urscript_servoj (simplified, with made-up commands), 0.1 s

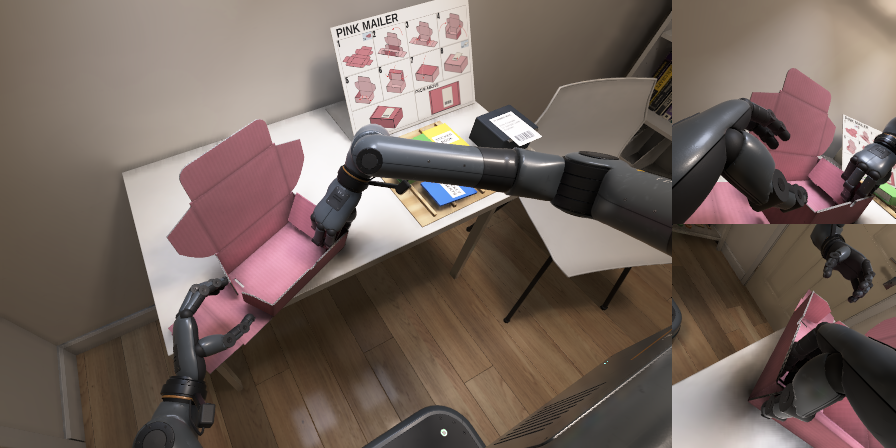R joints 52 29 -55 81 86 -68 -65, 567 14 829, 13 1 -99, -34 94 -3, 30, tips 19 18 127, 25 65 126, 6 65 126, -13 40 64. L joints -19 13 18 114 102 -50 -19, 488 256 900, 38 -88 -29, -87 -24 -42, 60, tips 17 -8 124, 27 -85 125, 6 -85 125, -16 -85 121. Torso joints 659. Base. Camera 167 225 1501, 52 -28 -81, -48 -88 0
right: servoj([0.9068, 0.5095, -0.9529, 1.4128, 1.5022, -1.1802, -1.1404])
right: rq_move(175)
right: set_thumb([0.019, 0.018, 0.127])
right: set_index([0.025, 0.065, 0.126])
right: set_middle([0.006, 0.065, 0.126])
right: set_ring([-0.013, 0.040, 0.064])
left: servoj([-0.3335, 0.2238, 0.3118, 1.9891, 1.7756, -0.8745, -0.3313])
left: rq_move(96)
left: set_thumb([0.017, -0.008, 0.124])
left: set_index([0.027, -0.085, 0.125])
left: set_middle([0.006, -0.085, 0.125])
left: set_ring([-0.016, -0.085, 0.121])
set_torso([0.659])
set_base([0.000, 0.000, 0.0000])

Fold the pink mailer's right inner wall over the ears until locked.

right: servoj([0.9052, 0.5034, -0.9605, 1.4068, 1.4936, -1.1731, -1.1366])
right: rq_move(215)
right: set_thumb([0.023, 0.045, 0.122])
right: set_index([0.024, 0.054, 0.123])
right: set_middle([0.006, 0.053, 0.122])
left: servoj([-0.3640, 0.2363, 0.2799, 2.0019, 1.7990, -0.7967, -0.2803])
left: rq_move(95)
left: set_thumb([0.017, -0.009, 0.124])
set_base([0.000, 0.000, -0.0003])
